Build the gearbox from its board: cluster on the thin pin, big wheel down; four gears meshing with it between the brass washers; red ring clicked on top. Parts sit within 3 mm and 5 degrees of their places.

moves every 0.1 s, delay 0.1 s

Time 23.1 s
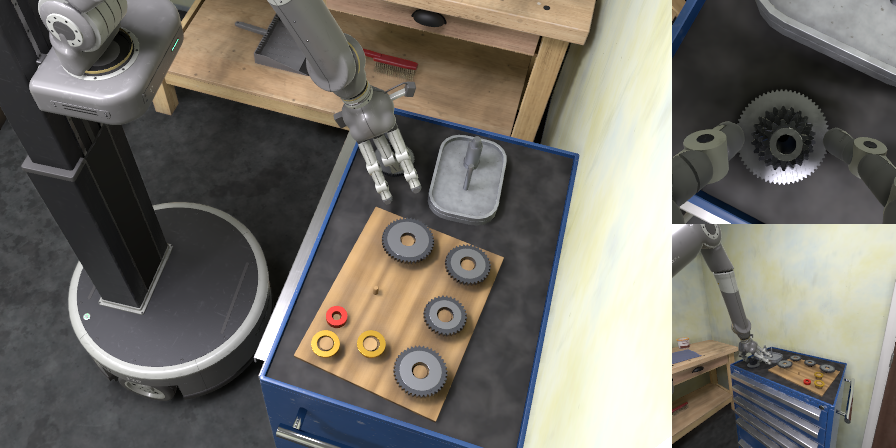C557 R535789483546589503511498401061t500457675i530621660m500541678r470625657e456641477

R500500501
R500500500501500498500
R501500500i500503497
hold
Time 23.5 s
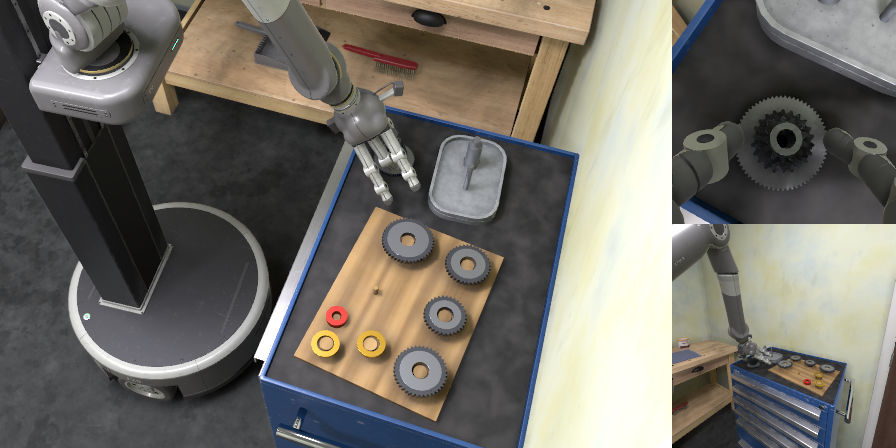C557 R535789483555584504512497401061t500457675i530621661m500541678r470625657e454643470

hold
Ri500503497
R499502500
R498507500500500501500i500503497
R499509500i500503497
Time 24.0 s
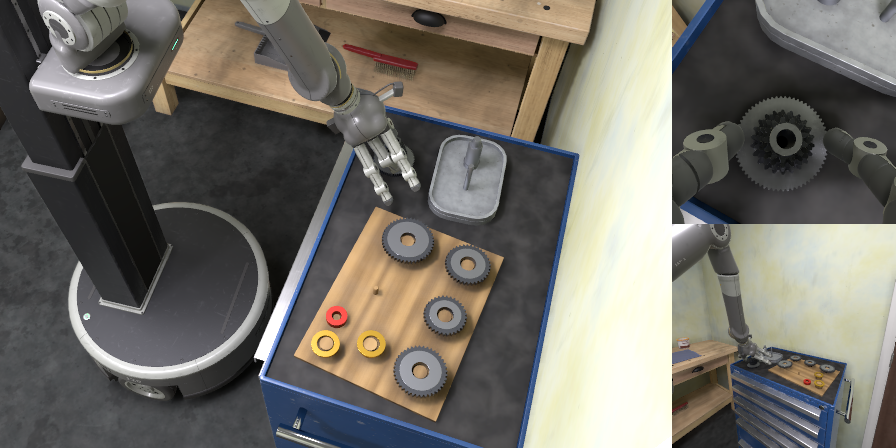C557 R535789483555584504512497401061t500457675i530619662m500541678r470625657e454643469

R500508500i500503497
Ri500503497
R499502500
Ri500505496
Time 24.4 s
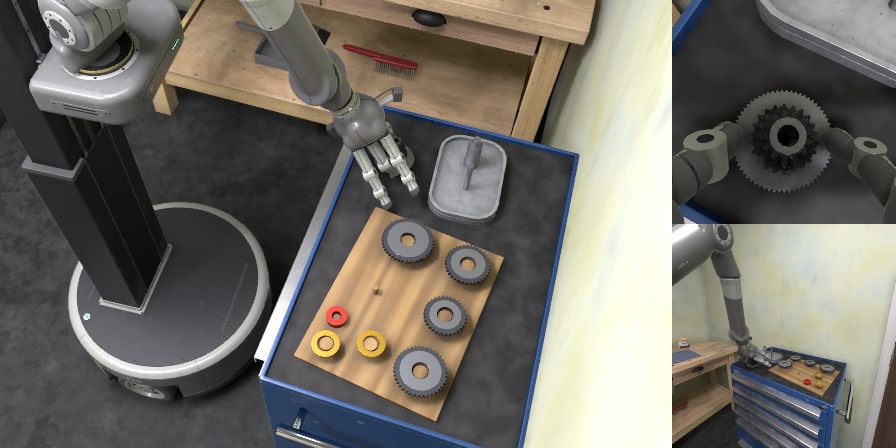C557 R535792483554584504512498401061t500457675i530616664m500541678r470625657e456645468

R500500500
hold
Rt500508501i500506494m500491500
R501500500t500512501m500488500
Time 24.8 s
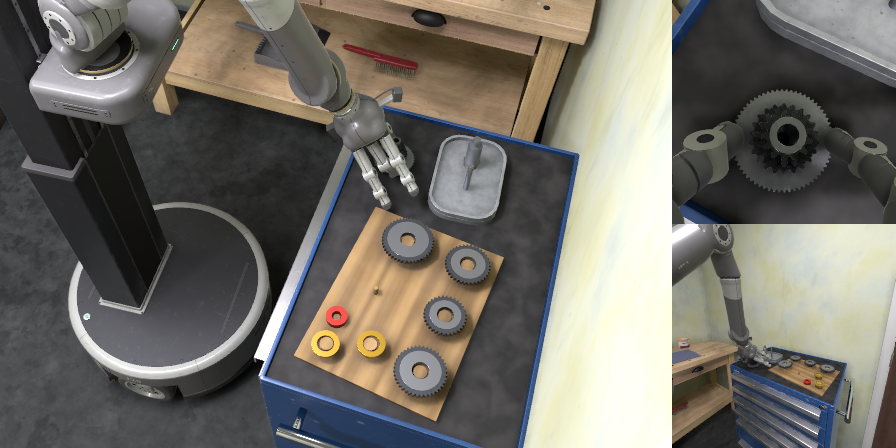C557 R535793483554584504512498401061t500457675i530620661m500542678r470625657e456645468

Rt500512500m500500499
Rt500504499i500504496m500493498r500499501
Rt500512496i500502498m500478494r500494505
Rt500519493i500498501m500464489r500493506
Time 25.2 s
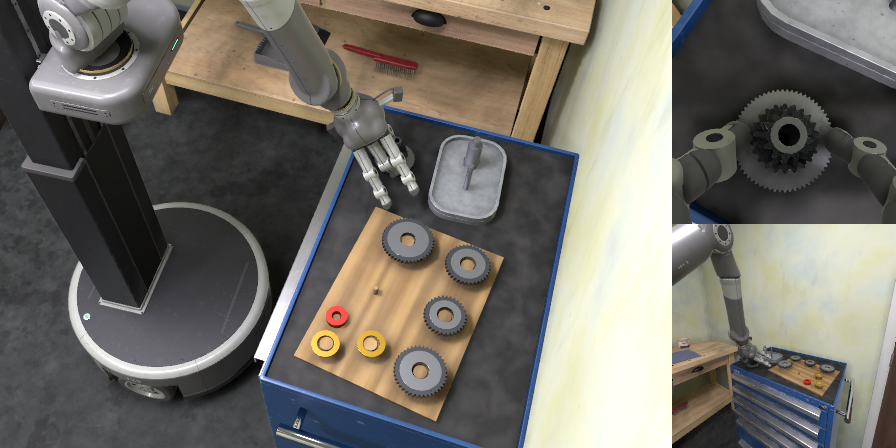C557 R535792483554584504512498401056t500463677i530619662m500542679r470625657e456645468

R500500500t500523493i500495504m500460487r500492506
Ri500494504r500492506
R500498500t500524493i500496503r500492506
R500495500i500498501r500492505
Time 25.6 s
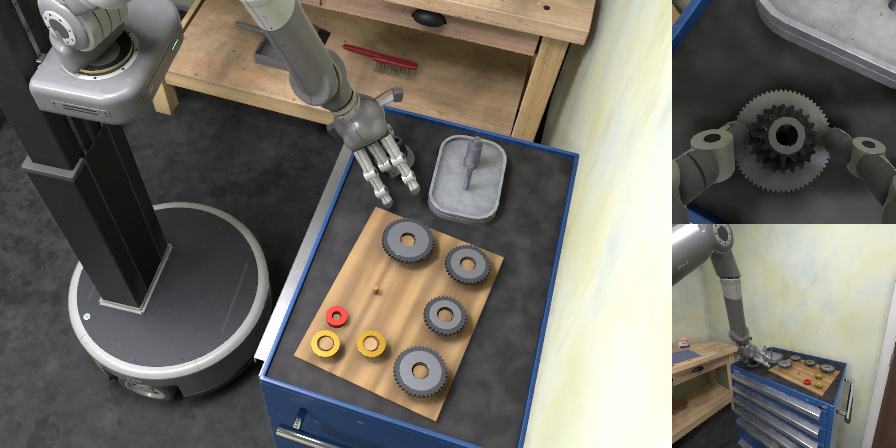C557 R535793483554584504512497401056t500461676i530611668m500540679r470616664e456645469

R500490500r500492505
R500484500i500501499r500492505
R500481500r500492505
R500480500t500523493i500504498m500466488r500492505
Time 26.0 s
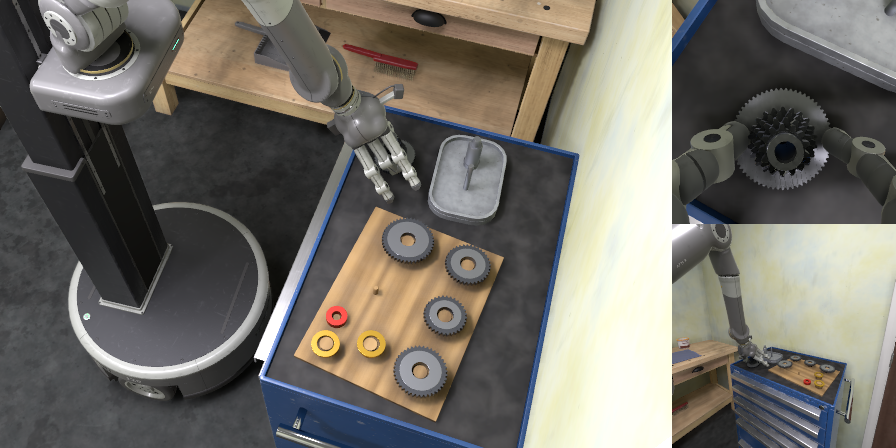C557 R535789483554584504512497401043t500466675i530604673m500532677r470606670e454643470

R506476497t500523493r500492504
R516471490t500523493m500475491
R527468484
R534468480t500518494i500499500m500474490r500498501
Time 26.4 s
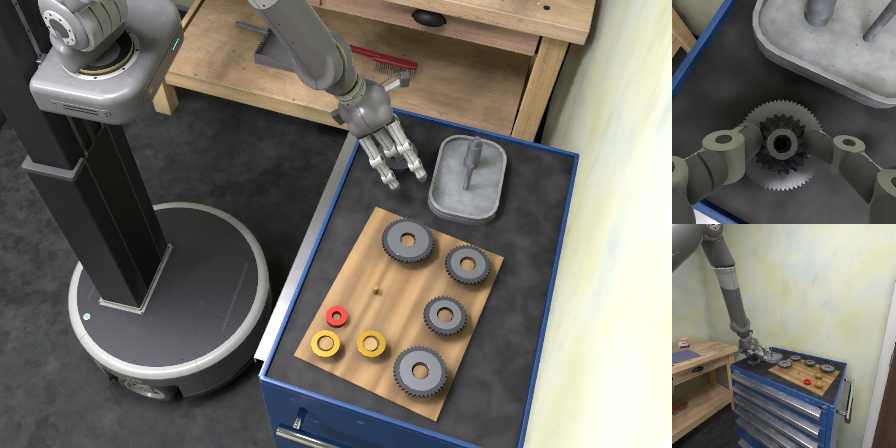C557 R539780481554584504512497401028t500472674i530607671m500524676r470597675e449638472

R538472478t500515495i500498501m500476490r500498501
R540477477t500512496i500497502m500479492
R540482477t500510497i500495503m500482494
R540485477t500509498i500497502m500484495
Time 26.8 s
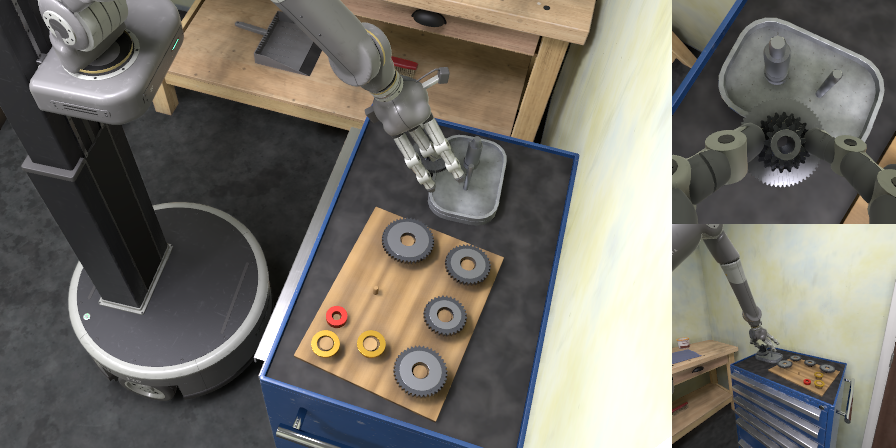C557 R555768471554584504512498401029t500473675i530606671m500525677r470595676e450638472

R532491481t500508498i500499500m500486496e513516490
R521500487t500508498i500499500m500490497e511515490
R511507493t500493503i500518487m500513505r500523486e509510495
R505505498
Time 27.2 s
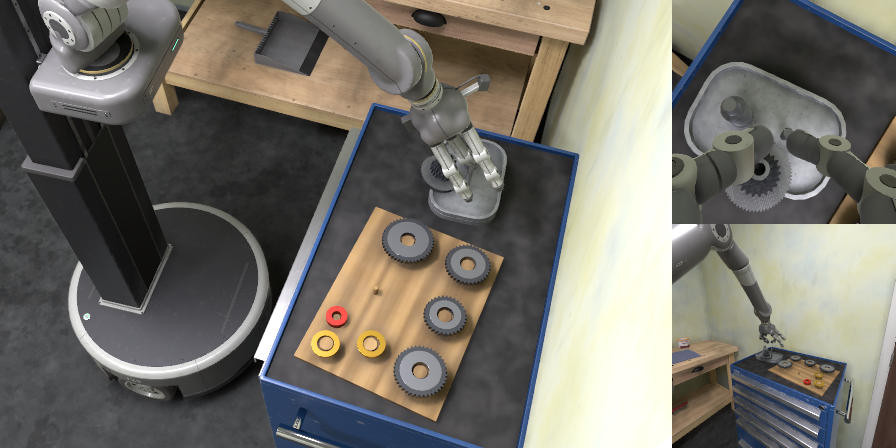C557 R569765463553584505512498401008t500480673i530602673m500512673r470595676e455645468

Rr500518489
Rt500496501i500510492r500513490
Rr500509493
Rm500501500
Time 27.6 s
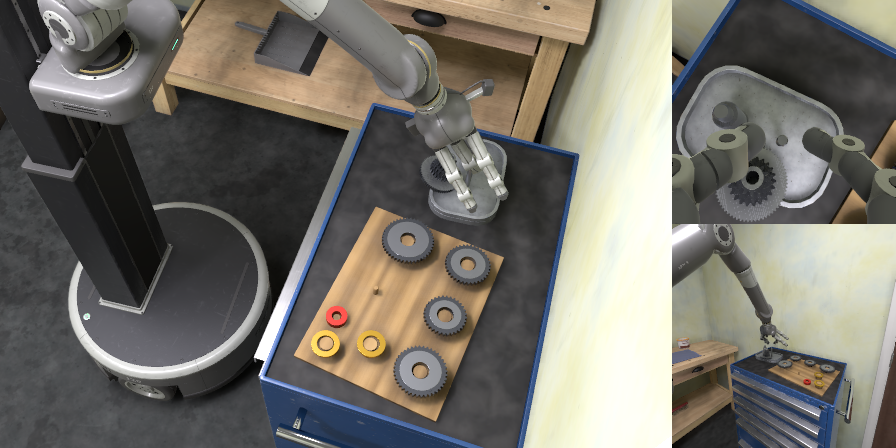C557 R571766462554584504512498401029t500473676i530621660m500525678r470618662e457646468

R496500503500501501500t500491500m500509500
R490501506501502502500t500484500m500516500
R485506509501503504500
R482513510502505507500
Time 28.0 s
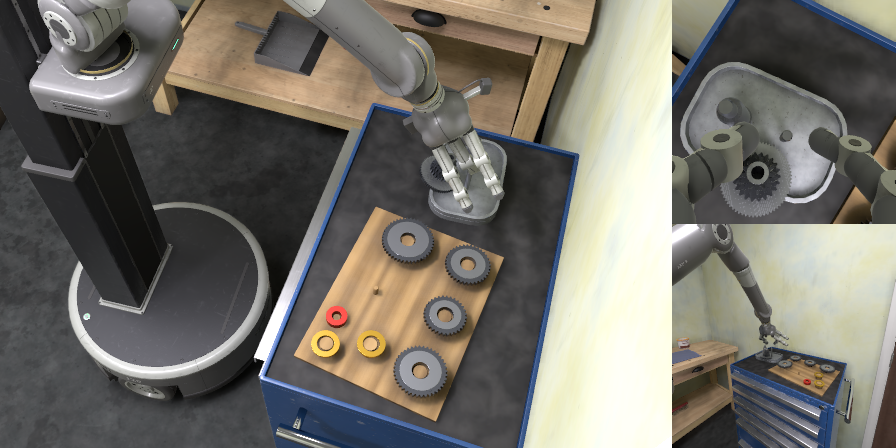C557 R569766464553585504510498401043t500466676i530625657m500533678r470625657e456645469

R485519509502507509500
R489524506502507509500
R493523503502505507500
R496519501501503504500
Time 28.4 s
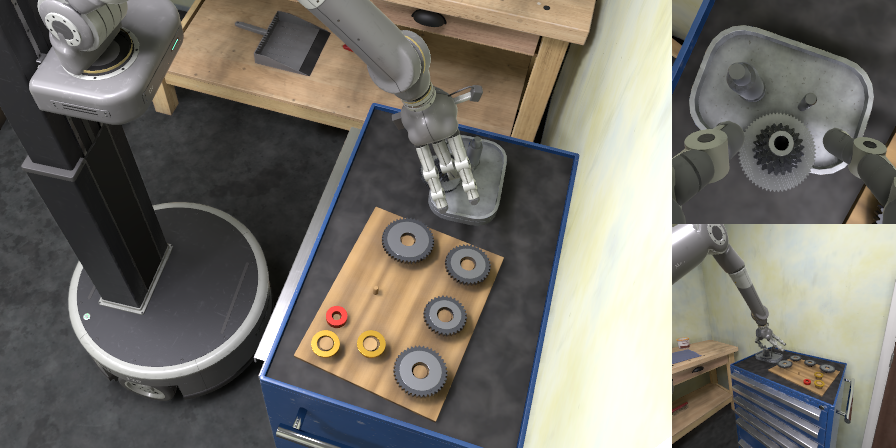C557 R562774467543590503501502400061t500457676i530625657m500541678r470625657e460645476

R498511500500502502500
R499504501
hold
hold
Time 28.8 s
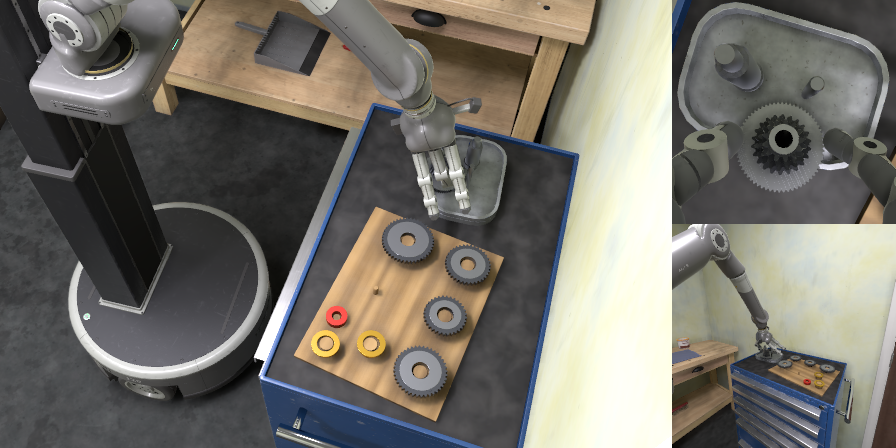C557 R561780468539592502497503400061t500457676i530625657m500541678r470625657e463648477

R497507499502494500500
R495514500503489500500
R496515498503491500500
R498511499502494500500
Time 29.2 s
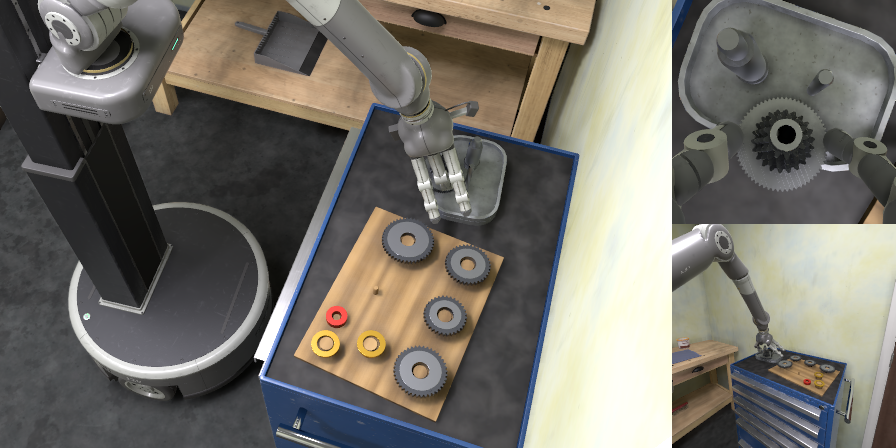C557 R560783468539592507506505400061t500457676i530625657m500541678r470625657e463650471

R499505501
R499501500500499500500
hold
R500500500
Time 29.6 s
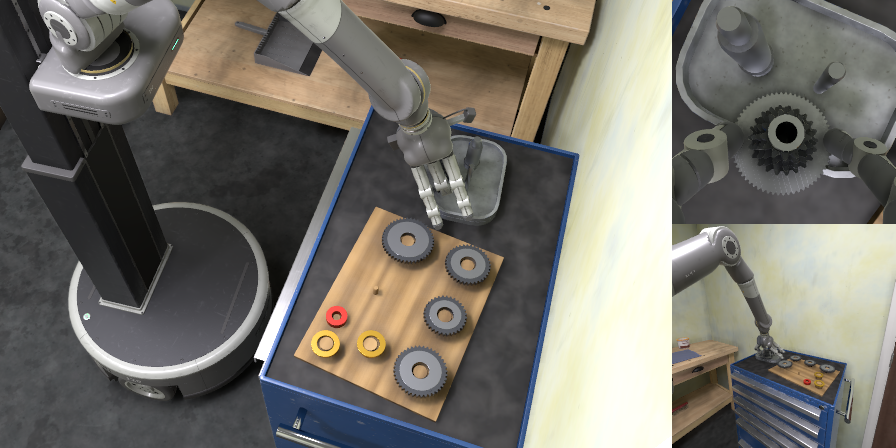C557 R559786468538592511511507401061t500457676i530625657m500541678r470625657e463653467

Rt500505500m500496500
Rt500512500m500488500
Rt500512500m500488500
Rm500500499
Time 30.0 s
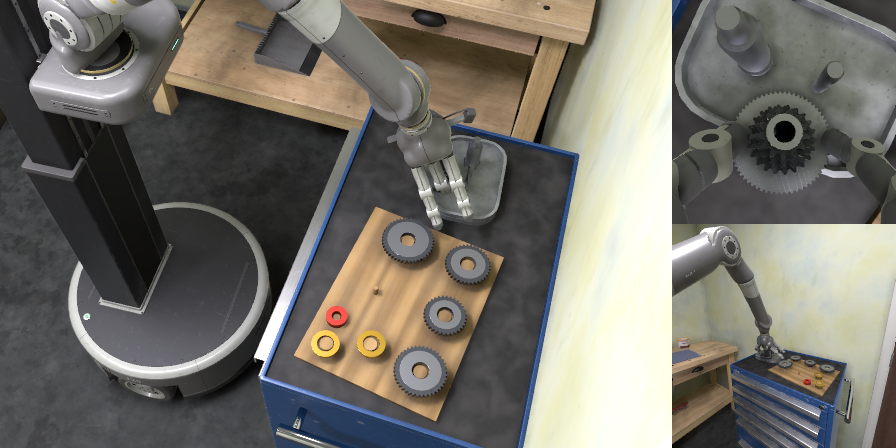C557 R559786468538592511512507401056t500460677i530625657m500540679r470625657e463653467

Rt500509497i500498502m500486496r500498501
Rt500517494i500494505m500471491r500495504
Rt500523492i500491508m500459487r500493506
Ri500492507m500460487r500492506
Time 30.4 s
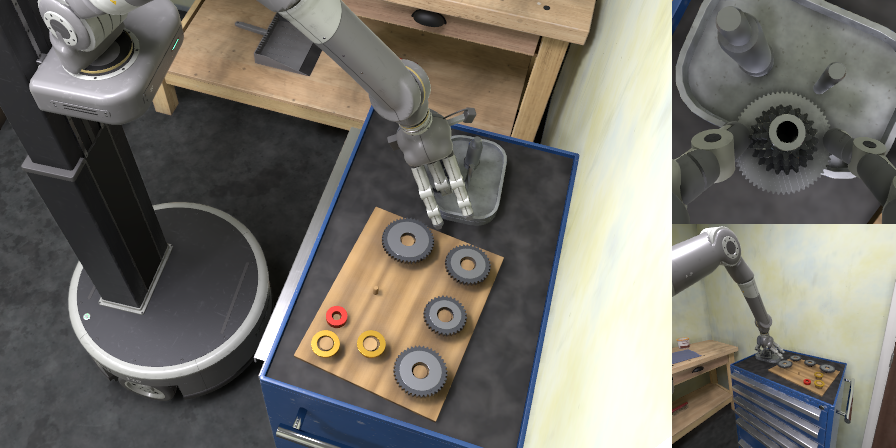C557 R559786468538592511512507401056t500461676i530621660m500541679r470621660e463653467

Ri500492506r500492506
Ri500492506r500492506
Ri500494504r500492505
Ri500498501r500492505
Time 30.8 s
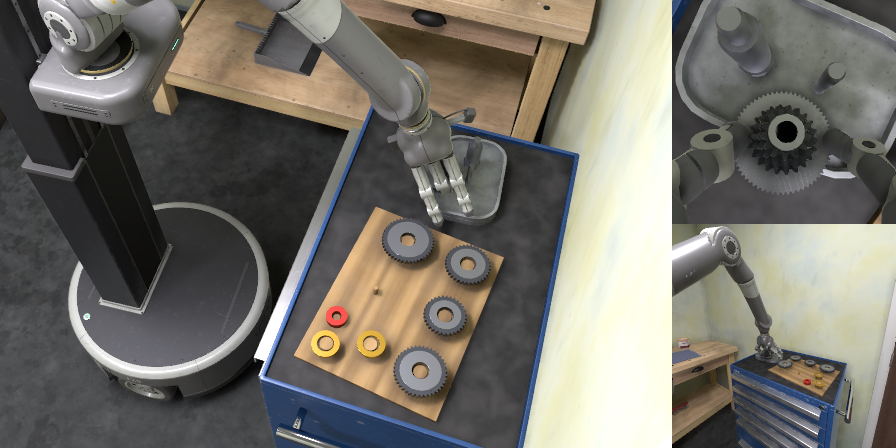C557 R559786468538592511512507401056t500461676i530609669m500541679r470612667e463653467

Rr500492505
Rr500492505
Rr500492504
hold
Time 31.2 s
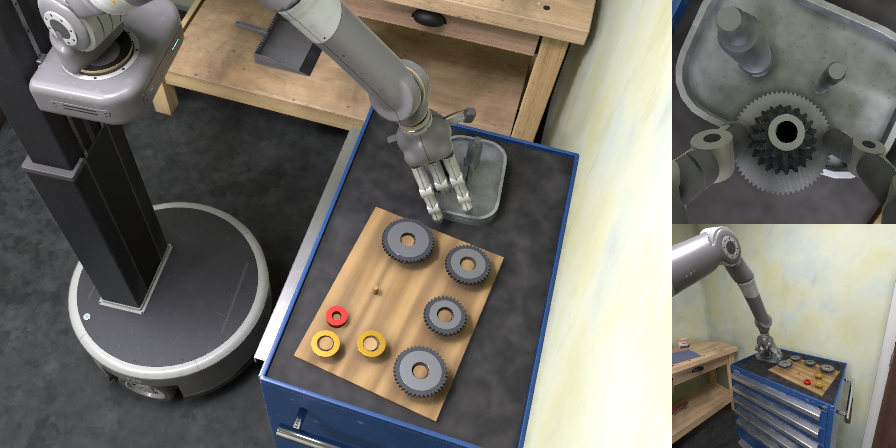C557 R559786468538592511512507401056t500461676i530603673m500541679r470602673e463653467

hold
R499497500i500505497r500496501
R499493500500500499500
R499488500499500495500
R498484501498500491500
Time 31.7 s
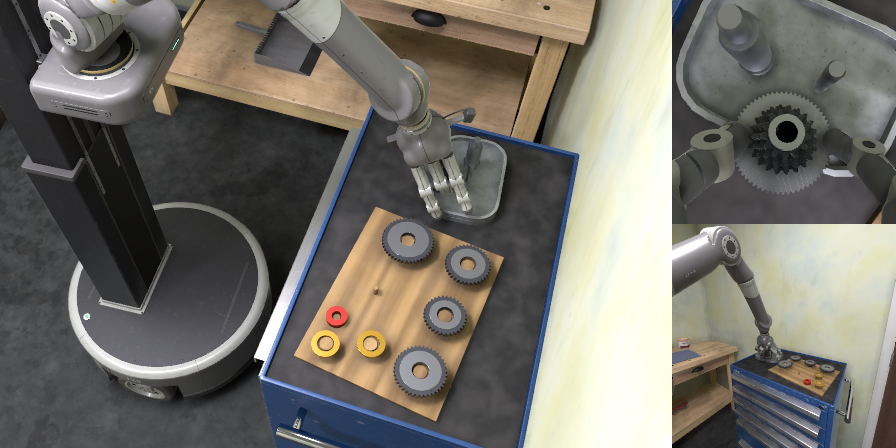C557 R559786468539592511512507401056t500461676i530606672m500541679r470595676e462652467

R496484501498500488500
R495483500498500488500
R496486499498500490500
R497491500498500493500
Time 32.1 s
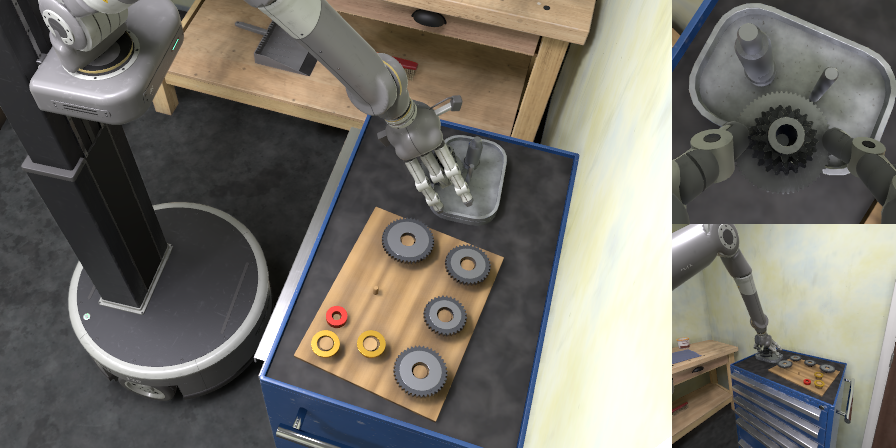C557 R558780468553585508512501401056t500461676i530608670m500541679r470594676e456647463

R498496501499500497500
Rt500521494m500475491
Rt500515496m500488497
R500503500t500512498m500492500
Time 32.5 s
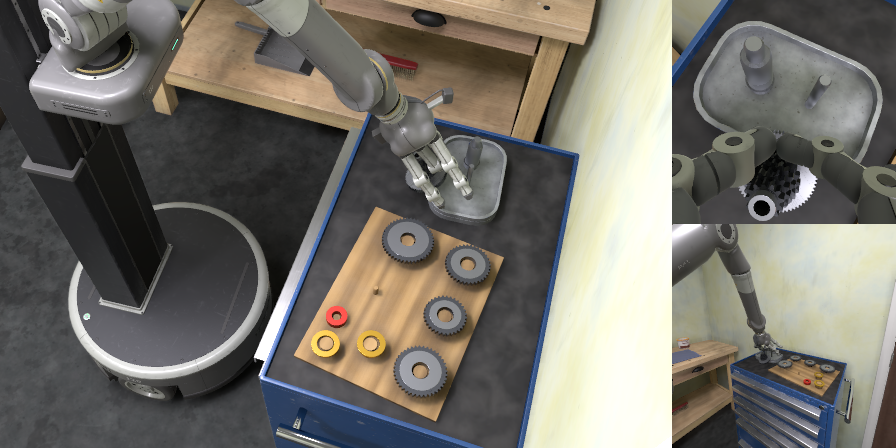C557 R557777468558581506512498401000t500484670i530608670m500503667r470594676e453646462

R500502500t500491505i500517487m500518510r500530481
Rr500526485
Rr500523485
Ri500505496r500509493
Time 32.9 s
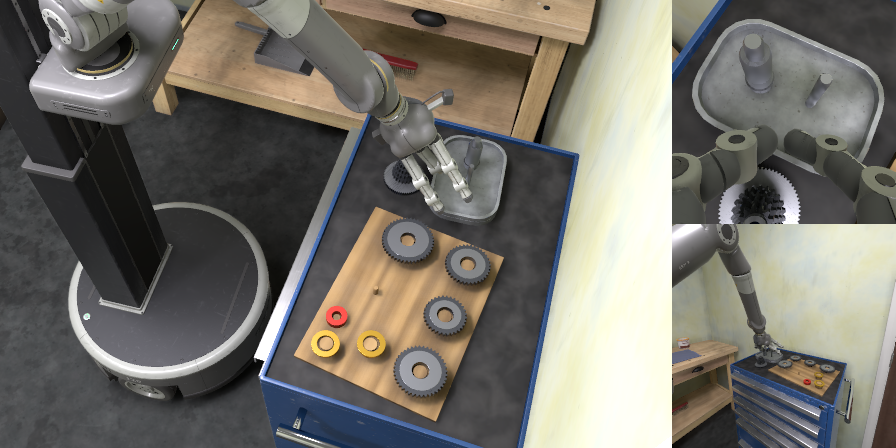C557 R558778468558581506512499401010t500481674i530618663m500515676r470615664e453646462

R496499501500502501500t500490501i500504496m500511501r500505496
R491498502500504502500t500483501i500502498m500518500
R487497503500507503500t500482500m500518500
R485497503501510504500t500487500
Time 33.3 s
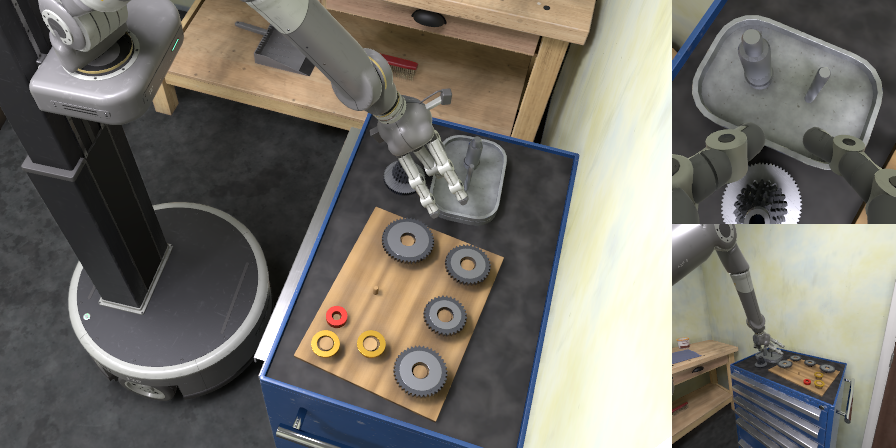C557 R556777469557582504509499400035t500470676i530624658m500528678r470625657e453644465

R485498504501513505500
R485498503500514506500
R485499504500514506500
R486501503500514506500
